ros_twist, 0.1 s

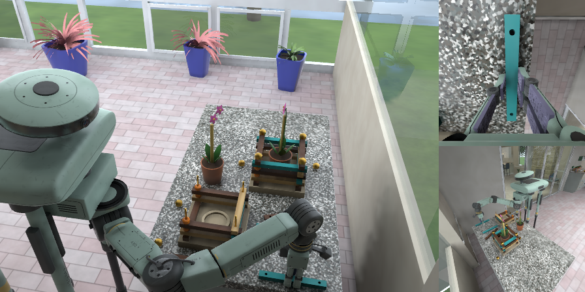R 783 -61 21, 0 0 -100, -2 -100 0, 19. Base. Camera 688 -748 967, -14 80 -59, 99 17 0

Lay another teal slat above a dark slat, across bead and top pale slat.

twist: {linear: {x: -0.005, y: 0.004, z: 0.096}, angular: {x: 0.00, y: 0.00, z: 0.00}}
gripper: {position: 0.000}
cmd_vel: {linear: {x: 0.000, y: 0.000}, angular: {z: 0.00}}
